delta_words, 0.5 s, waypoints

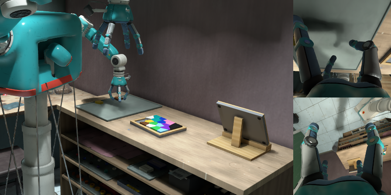R -77 172 1080, 0 100 0, 36 0 93, 126, tips 0 -73 123, 72 0 123, 0 72 123, -72 0 123. L -128 603 2010, 3 100 -4, 99 -2 13, 49, tips 0 31 123, 95 0 110, 0 -31 123, -92 0 112. Base. Camera 676, 1 28 96, 100 -5 0

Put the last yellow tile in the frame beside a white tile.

R right 0 tipaway 0 L left 112 down 19 away 101 tipaway 2 ccw 36 tipleft 1 open 1t500499500i502500498m500500500r496500496 B500500500
